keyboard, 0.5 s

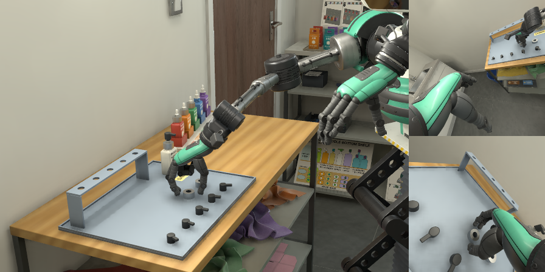R -59 608 1264, 0 100 0, -99 0 13, 43, tips 15 18 124, 24 76 126, 7 77 125, -10 40 66, -22 39 60. L 272 362 981, 0 100 0, 99 0 16, 96, tips 15 12 123, 21 -106 124, 4 -106 125, -13 -107 122, -28 -104 102. Base. Camera 636, -1 34 94, 100 3 0

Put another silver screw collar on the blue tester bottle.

R> f4 x10 thumb 0 5 -1 index 0 -5 0 middle 0 -5 0
